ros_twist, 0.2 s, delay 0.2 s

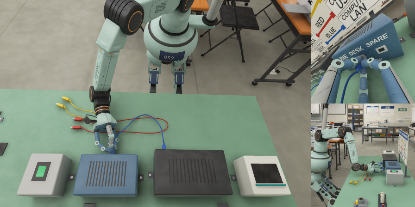R 610 -286 47, 95 28 -14, -1 -42 -91, 3, tips 0 -13 145, 2 1 140, -10 8 145. Base. Camera 806 -148 713, -53 6 -85, 2 100 6

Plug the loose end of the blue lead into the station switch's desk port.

twist: {linear: {x: 0.017, y: -0.003, z: 0.002}, angular: {x: 0.00, y: 0.00, z: 0.00}}
gripper: {position: 0.021}
thumb: {thumb_x: 0.000, thumb_y: 0.000, thumb_z: 0.000}
index: {index_x: -0.010, index_y: -0.004, index_z: -0.010}
middle: {middle_x: 0.006, middle_y: 0.017, middle_z: 0.005}
cmd_vel: {linear: {x: -0.001, y: 0.000}, angular: {z: 0.00}}
